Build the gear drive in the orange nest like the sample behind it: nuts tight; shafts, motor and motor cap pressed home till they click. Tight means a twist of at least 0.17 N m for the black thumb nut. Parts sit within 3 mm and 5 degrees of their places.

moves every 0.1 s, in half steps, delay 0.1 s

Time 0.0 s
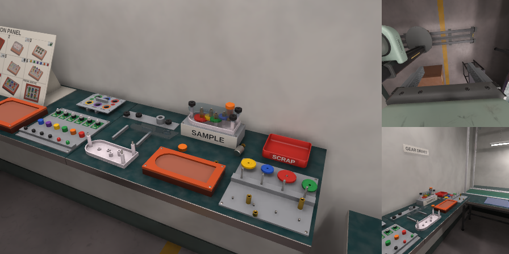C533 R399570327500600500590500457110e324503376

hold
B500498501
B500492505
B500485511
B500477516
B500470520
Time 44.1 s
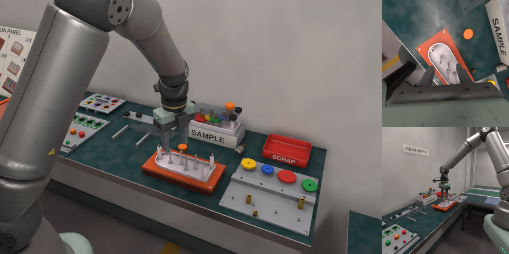C533 R496627424500600501581500559062e470516354

R625494484500520500500e553530490
R631500482500520500500e556536497
R628502483498520499500e555540501
R629502484498522499500e555546504
R629504484500522500500e557552505
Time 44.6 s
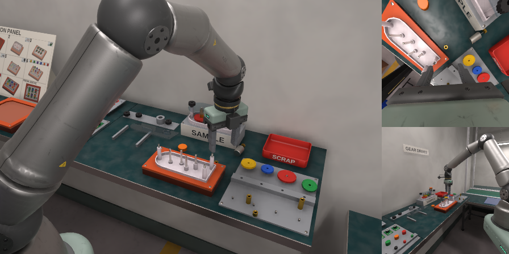C533 R531626419499600500591501541062e485527353

R629512481501520498500e558558508
R628520483499520497500e557566512
R622534484499520497500
R611550486498520499500
R578564492500516500500
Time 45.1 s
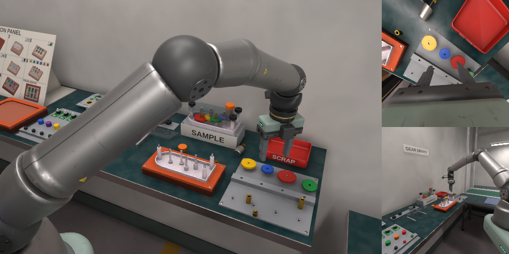C533 R566633414499600500597501523062e502547357

R543566498501512498500
R518540498499508497500
hold
R499500502501500498500
hold
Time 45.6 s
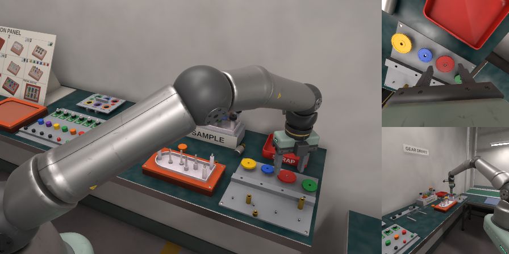C533 R571643413500600500599500517062e505555359

hold
R499514502
R499526502
R500522500
R500508500
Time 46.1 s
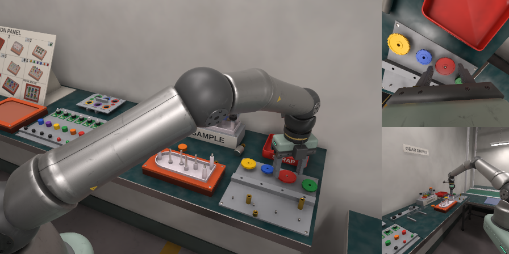C533 R571646413500600500599500517062e506556359

R500506500
R500510500500500500460
R500506500500500500460
R500502500500500500460
R500502500500500500490
R500502500500500500490
R500502500500500500490
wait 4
R500480500
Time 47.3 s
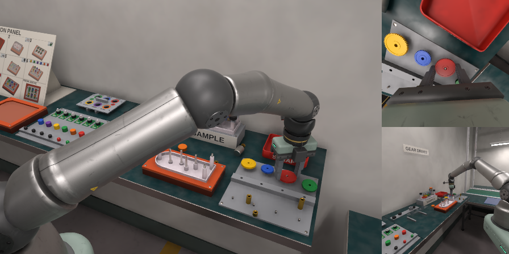C533 R571647413500600500599500517050e506556359

R494454501500502500500
R473428504500518500500
R444416508500534500500
R412428512500542500500e443412488
R386452514499546502500
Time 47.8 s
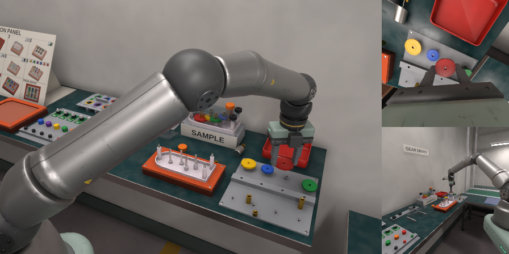C533 R563631415501600500600499499050e497540357

R375472516499546502500
R369482518499546502500
R369492518502544501500
R371498516502544501500
R371498516499546502500
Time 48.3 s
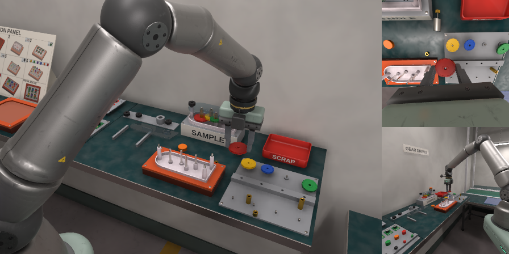C533 R527626419501600500590499457050e475521358

R371500519499546502500e433462505
R369500518500546500500e436466502
R376502515500544500500
R401508515501536503500
R433514510501526503500
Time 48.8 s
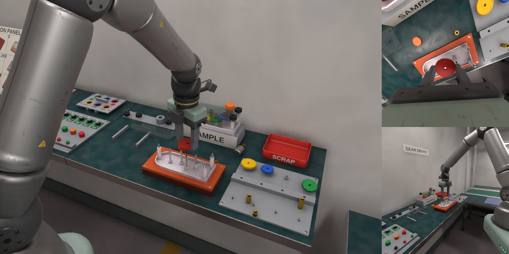C533 R492626424501600500564499423050e458512360

R466510504500514500500
R489502502500504500500
hold
hold
R500508500
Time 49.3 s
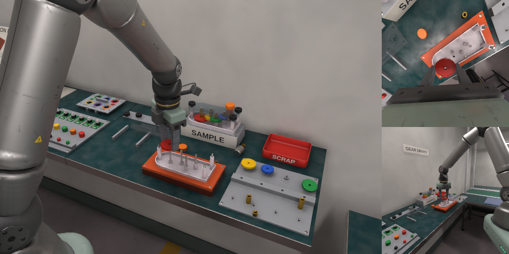C533 R486627425500600500557500418050e456512361

R500518500
R500518500
R500518500
R501532498
R501548498
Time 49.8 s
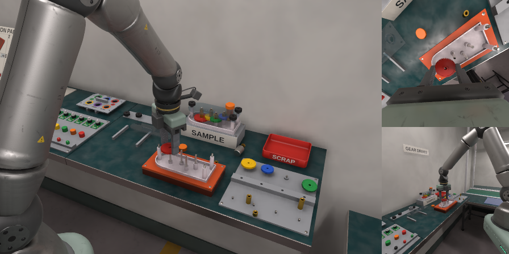C533 R486632425500600500557500418050e458514364

R500548500
R500536500500500500510
R500520500500500500506
hold
hold
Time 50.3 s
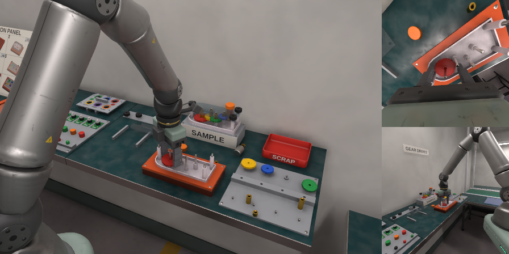C533 R486642425500600500557500418056e461517368

hold
hold
hold
R500482500
R500462500
R500446500
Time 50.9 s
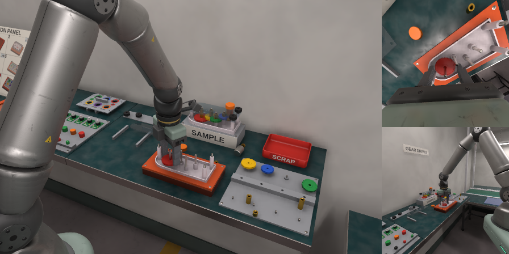C533 R486638425500600500557500418056e460515366

R506440502500504500500
R545448502500520500500
R591462501500536500500e527508492
R620482502500546500500
R630496501500550500500
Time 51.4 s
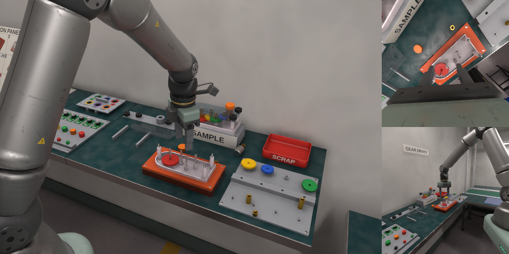C533 R503626425500600500535500406056e462515363

R630508504500550500500
R631516502500548500500
R629530503500548500500
R619546503501548498500e570570528
R585560503501542498500
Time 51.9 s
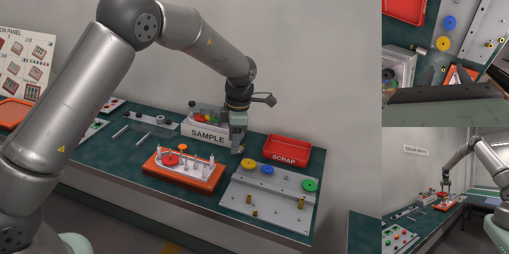C533 R539632426500600500488500401056e481531371

R548564501501532498500
R518542502501516498500
R504514501
hold
hold
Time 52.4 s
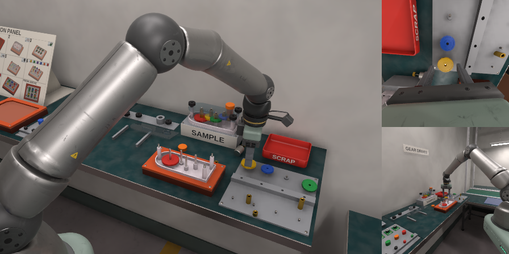C533 R545641426500600500474500404056e486538374

hold
hold
hold
R499500502
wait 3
R498512499
R499524497
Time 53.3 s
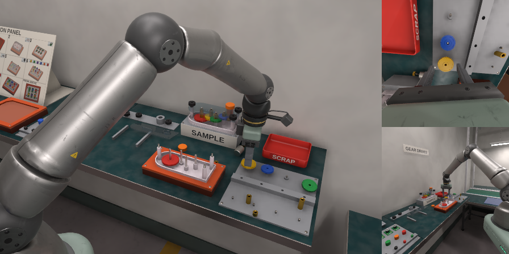C533 R545641426500600500474500403056e486538374

R501520498
R502508501
R500506500
R500508500
R500506500
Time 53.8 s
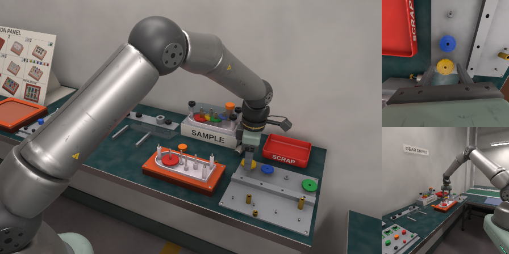C533 R545645426500600500474500403056e487539375

hold
R500500500500502500460
R500500500500502500460
R500500500500500500460
R500500500500500500490
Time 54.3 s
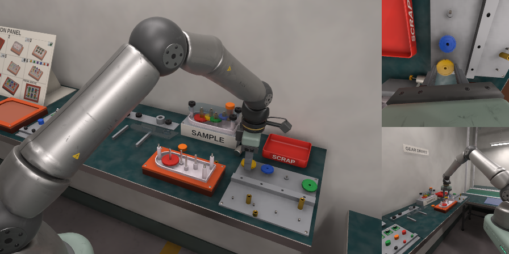C533 R545646426500600500473500404042e487540375

R500500500500500500490
R500500500500500500490
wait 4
R500476500
R496448499
R475430498
R447426496
R417440497
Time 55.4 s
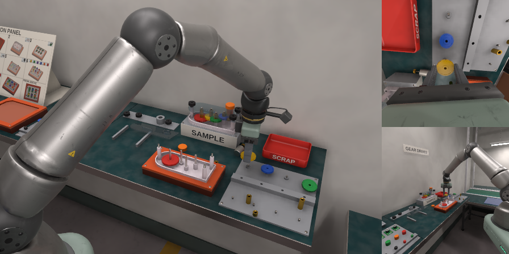C533 R541634425500600501473501404042e479530372

R395462494
R385478494e436446476
R382488495e438454477
R384496493e439460480
R388498494e442466482
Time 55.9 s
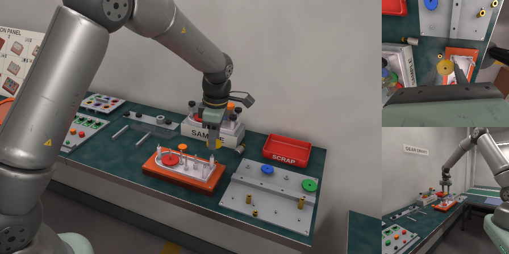C533 R511626424501600501473501404042e461516366

R411498495e456476487
R442500497e472486491
R472500498e488494497
R491500499e497500501
Re502502501
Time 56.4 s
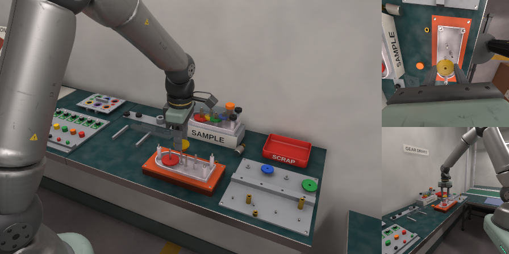C533 R494626423500600500473500404042e454512363

hold
R502500501498500499500
R501508503
R499516502
R500518500
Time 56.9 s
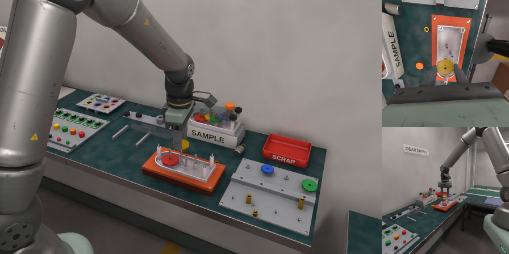C533 R494627423500600500473500404042e454513365

R500518500
R500532500
R500548500
R501548503
R500536500500500500510
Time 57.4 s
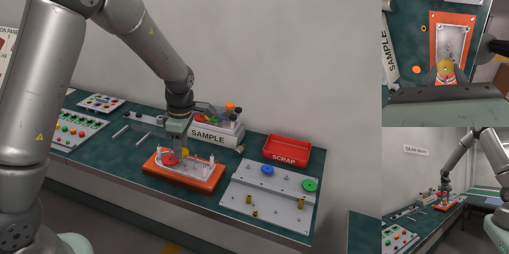C533 R494636423500600499473500404042e458516369

R500520500500500500506
R500506500
hold
hold
hold
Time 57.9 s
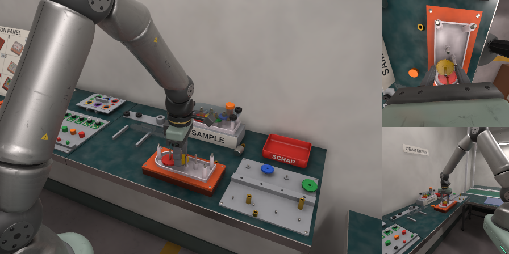C533 R494640423500600499473500404048e459517370

R500482500
R500462500
R500446500
R508444498502500501503
R546462490503500499500
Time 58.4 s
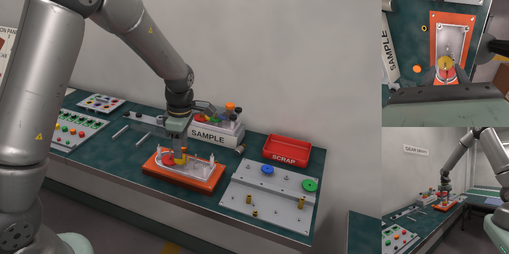C533 R494630423500600500473500404051e455513366

R586488481506500499500e537508484
R608500477507500500500
R615500474507500500500
R613500476508500498500
R615500474508500498500
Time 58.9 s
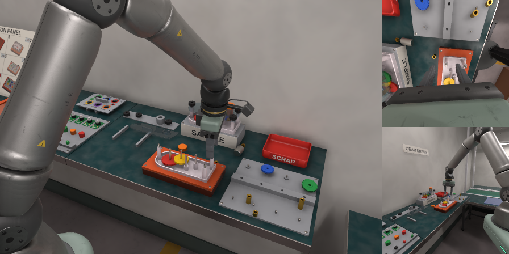C533 R523628417501600506473506404051e468518362

R616500472507500497500
R616502475507500497500e565538486
R613500476507500500500
R615500474508500498500
R613504476508500498500
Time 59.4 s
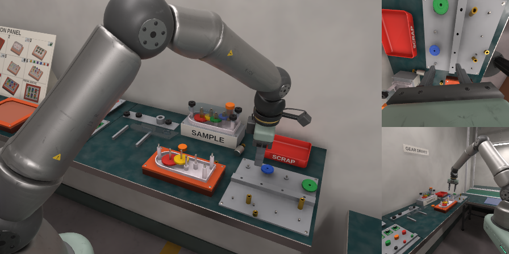C533 R555628410502599513473513405051e486529359

R613510476508500498500
R611524476507500497500
R602536478507500497500
R573548485506500499500
R539550493506500499500
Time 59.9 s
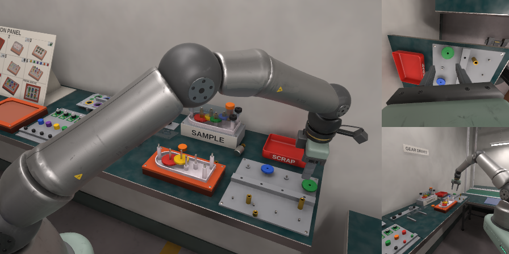C533 R582636403502598520474519405051e503549357

R516530498
hold
hold
hold
R499516502503500499500
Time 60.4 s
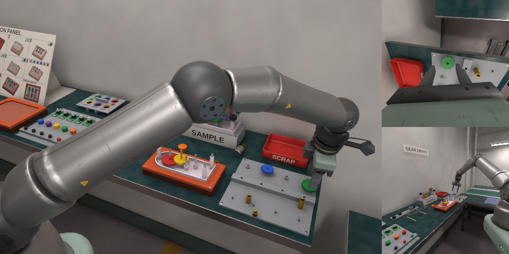C533 R584639403503598521474521406051e505552356

R499530502504500501500
R498530499
R500520500
R500514500
R500512500
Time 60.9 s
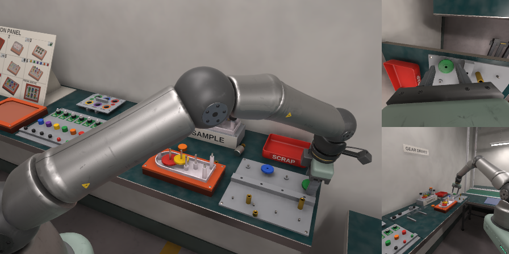C533 R584646403502597523474523406051e506554356

R500508500
R500502500
hold
R500500500500500500460
R500500500500500500460
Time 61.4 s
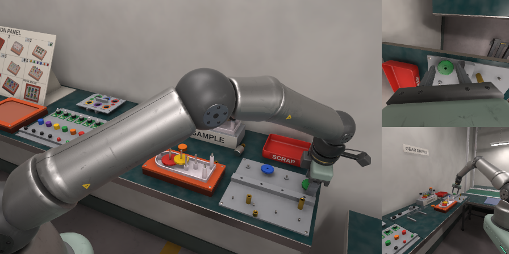C533 R584647403502597523474523406039e507555356

R499500502501500498462
hold
hold
hold
R502492501
R497478501e498490492
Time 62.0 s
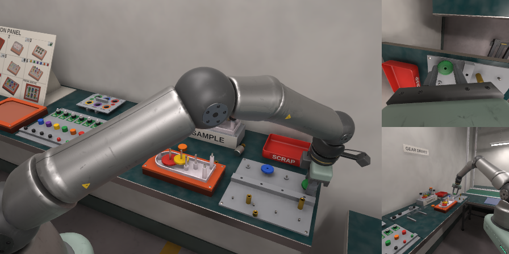C533 R584646403503597523474523406038e506554356

R481448504497500501500
R461422505493500503500
R430422510492500502500
R406440513492500502500
R392458516492500502500
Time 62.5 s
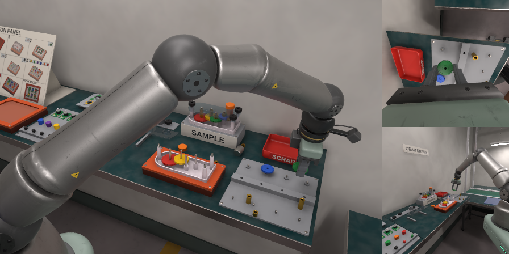C533 R569629405502598518474518405038e494536356

R388472518492500502500
R387482517490500500500
R384486518490500500500e432448504
R383492519491500503500
R382496517492500502500
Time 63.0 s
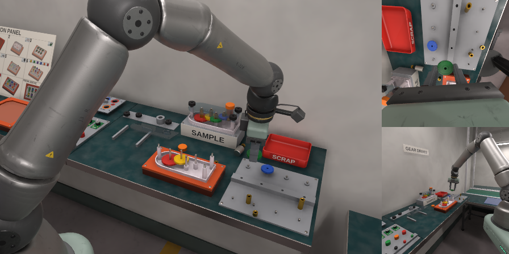C533 R537624410502600510473510404038e474520358

R383500519492500502500
R383500519492500502500
R386500519492500502500
R389500517492500502500
R412508512493500503500
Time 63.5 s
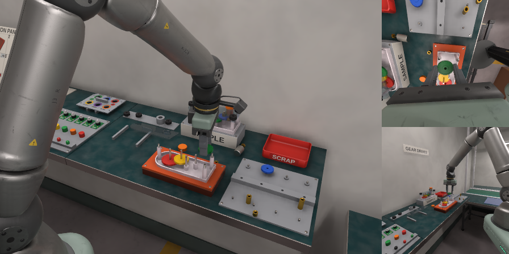C533 R505624416502600502473502404038e456512360

R443514509496500502500
R473510504
hold
hold
hold
